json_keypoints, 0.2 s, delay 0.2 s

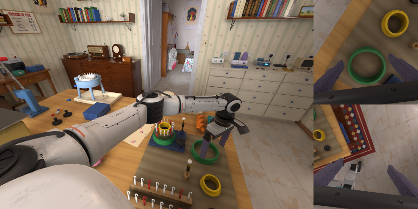R 433 -251 384, 0 0 -100, 0 -100 0, 128. L 602 161 79, -1 0 -100, -97 24 1, 128. Base. Head 46 32. Camera 133 64 575, 59 61 -52, 72 -70 0
{"right": {"points": [432.5, -250.8, 503.8, 432.6, -176.7, 383.9, 432.6, -324.7, 383.8]}, "left": {"points": [603.5, 161.2, 199.0, 530.7, 179.0, 79.6, 674.2, 143.1, 78.4]}, "base": [0.0, 0.0, 0.000], "head": [0.798, 0.551]}

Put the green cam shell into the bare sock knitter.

{"right": {"points": [432.5, -250.9, 503.6, 432.5, -176.7, 383.7, 432.4, -324.7, 383.5]}, "left": {"points": [603.1, 161.1, 188.6, 530.8, 178.8, 68.8, 674.4, 143.0, 68.3]}, "head": [0.796, 0.553]}
